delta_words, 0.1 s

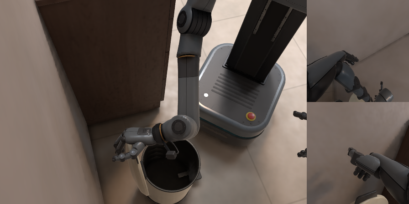R -72 989 299, -44 80 -41, -89 -30 35, 0, tips 84 77 74, 24 55 125, 6 55 124, -13 56 121. L 474 893 351, -99 -10 -8, -7 -7 100, 96, tips 17 13 122, 29 -106 123, 6 -107 125, -18 -107 121. Camera 1635, 2 89 45, 100 -2 0

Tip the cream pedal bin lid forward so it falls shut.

R left 10 down 31 near 4 tipaway 0t499499500i500500501m500500500r500500501 L right 0
